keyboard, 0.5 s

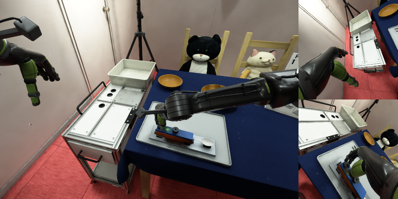R 47 443 373, -1 100 0, -16 -1 99, 17, tips 12 31 124, 24 63 125, 6 64 125, -10 41 58, -21 40 52. L -293 222 322, 0 100 0, 12 0 -99, 96, tips 15 12 123, 21 -106 124, 4 -106 125, -13 -107 122, -28 -104 102. Base. Camera 517, 0 63 77, 100 0 0

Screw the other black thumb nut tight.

R> r1 e24 x15 thumb 2 0 0 middle 0 -1 -1 ring -1 2 -2 little -1 1 -2 L> a1
